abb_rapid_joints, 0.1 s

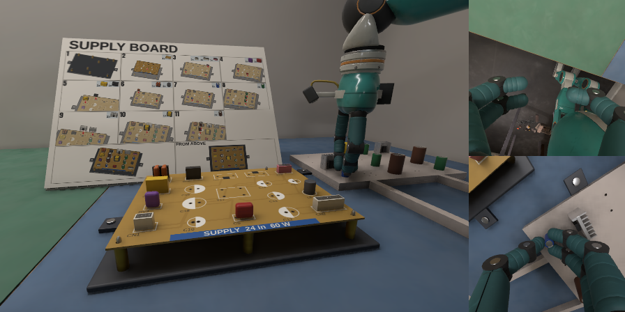R joints 107 82 -82 109 -84 79 -100, 495 -279 39, 0 0 -100, 87 -50 0, 3, tips 0 -11 145, 12 9 147, -12 8 147. L joints 85 131 -32 141 -49 88 -30, 272 326 202, 0 1 -100, 28 -96 -1, 43, tips 0 31 130, 12 -29 130, -12 -29 131. Torso joints 377. Base. Head -11 15. Camera 186 -18 148, 95 -19 -26, -19 -98 0
T_ROB_R: MoveAbsJ [107.4,82.3,-81.9,109.0,-83.6,79.3,-99.6], vmax, fine, tool0;
T_ROB_R: g_MoveTo 2.5;
T_ROB_R: Set_thumb [0.0,-10.8,145.3];
T_ROB_R: Set_index [11.5,9.2,146.5];
T_ROB_R: Set_middle [-11.5,8.5,146.7];
T_ROB_L: MoveAbsJ [85.2,130.7,-31.9,140.7,-48.6,88.0,-30.1], vmax, fine, tool0;
T_ROB_L: g_MoveTo 43.2;
T_ROB_L: Set_thumb [0.0,31.0,129.8];
T_ROB_L: Set_index [11.5,-29.3,130.5];
T_ROB_L: Set_middle [-11.5,-29.4,130.5];
Set_torso [376.9];
Set_base [0.0,0.0,0.0];
Set_head [-11.2,15.1];

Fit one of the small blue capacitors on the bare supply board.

T_ROB_R: MoveAbsJ [108.9,82.6,-80.8,109.4,-82.2,81.4,-99.1], vmax, fine, tool0;
T_ROB_R: g_MoveTo 0.0;
T_ROB_R: Set_thumb [0.0,-7.2,143.8];
T_ROB_R: Set_index [11.5,7.8,145.8];
T_ROB_R: Set_middle [-11.5,5.9,145.4];
T_ROB_L: MoveAbsJ [85.2,130.8,-32.0,140.7,-48.6,88.0,-30.2], vmax, fine, tool0;
T_ROB_L: g_MoveTo 43.1;
T_ROB_L: Set_thumb [0.0,30.9,129.8];
T_ROB_L: Set_index [11.5,-28.9,130.4];
T_ROB_L: Set_middle [-11.5,-29.1,130.8];
Set_head [-11.4,15.2];
